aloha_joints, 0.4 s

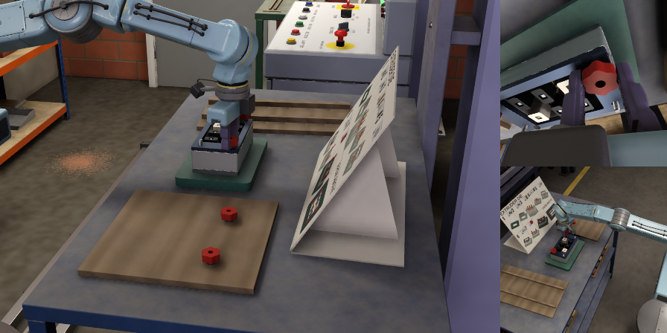R joints -13 72 -32 37 5 91 -20, 774 55 96, 0 0 -100, -23 -97 0, 29. Torso joints 576. Base. Camera 1025 -1158 615, -16 89 -43, 98 18 0
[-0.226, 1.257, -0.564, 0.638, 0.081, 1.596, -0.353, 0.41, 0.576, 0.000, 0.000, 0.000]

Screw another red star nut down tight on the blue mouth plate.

[-0.206, 1.329, -0.701, 0.498, 0.167, 1.710, 0.442, 0.00, 0.576, 0.000, 0.000, 0.000]
